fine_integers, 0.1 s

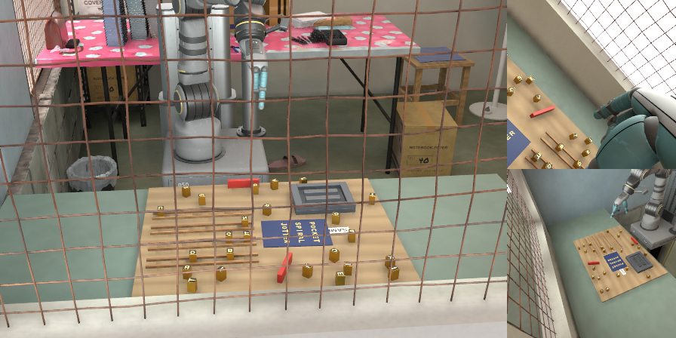R 447 138 311, 0 0 -100, 100 0 0, 61, tips 13 -11 103, 13 89 104, 5 37 62. Base. Camera 1625 36 743, -89 7 -45, 8 100 -1
44652,13824,31068,22252,22144,19,6073,1273,-1062,10321,1307,8879,10392,502,3664,6247,0,0,0

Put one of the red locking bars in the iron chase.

47463,14256,27453,22817,21547,18,6052,1258,-1031,10331,1384,8896,10429,478,3617,6323,23,-15,0
